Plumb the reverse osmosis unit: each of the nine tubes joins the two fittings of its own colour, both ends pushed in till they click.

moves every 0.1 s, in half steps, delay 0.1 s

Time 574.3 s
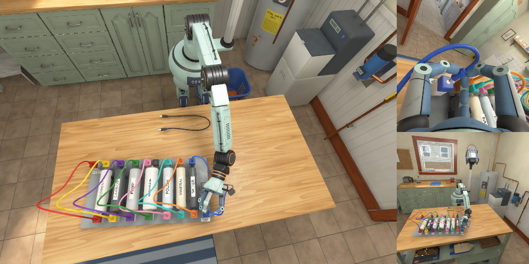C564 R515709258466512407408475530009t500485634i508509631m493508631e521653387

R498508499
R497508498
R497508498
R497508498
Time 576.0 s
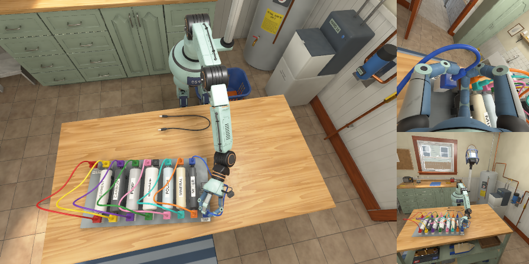C564 R514712257466523409407475528008t500485633i508509630m495508630e520653387

R502524501
R502528501
R502528504
R502534504
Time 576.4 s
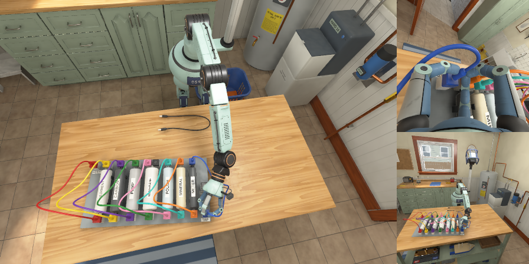C564 R514714257468528410407476526008t500485633i508509630m496508630e520653387

R502540504
R500546503
R502546501
R502544501
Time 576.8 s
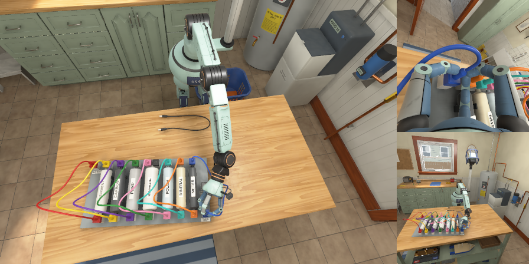C564 R514715257468528410406476526008t500486633i509509630m497509630e520655387

R502542501
R502534501
R502524501
R502516501
